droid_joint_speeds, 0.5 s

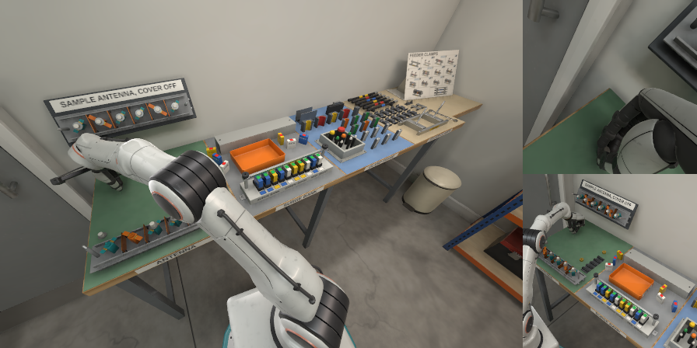R joints -41 43 64 -29 40 18, 699 522 23, 6 2 -100, 91 42 6, 4, tips 21 52 177, 33 76 178, 9 79 178, -14 57 93, -30 56 84. Torso joints 394. Base. Camera 19 132 611, 67 -23 -71, -32 -95 0

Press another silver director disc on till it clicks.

[0.00, -0.13, -0.02, 0.04, 0.14, -0.14, 1.00, -0.001, 0.006, 0.000, -0.001, -0.005, -0.002, -0.002, -0.006, -0.001, 0.000, 0.000, -0.012, 0.001, 0.004, -0.011, 0.001, 0.000, 0.000, 0.000]
